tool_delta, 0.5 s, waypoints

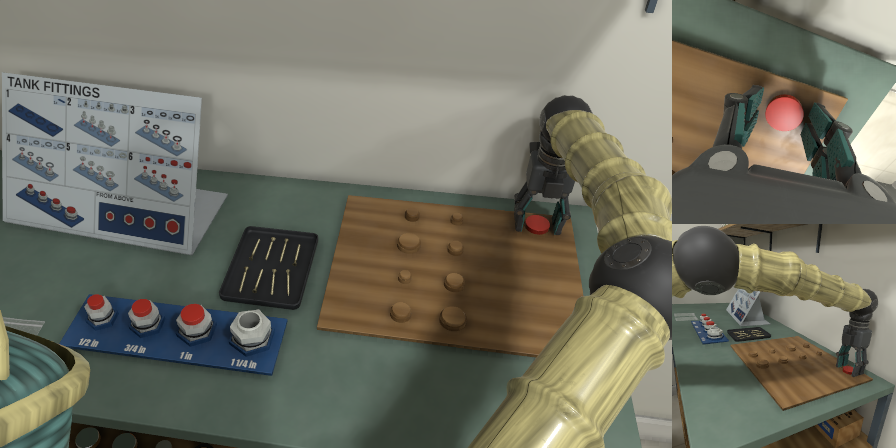R 393 840 935, 0 100 0, 99 0 -15, 61. Base. Camera 869, -1 67 74, 100 1 0

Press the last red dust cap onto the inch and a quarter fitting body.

R500500490500500500474 B500500500
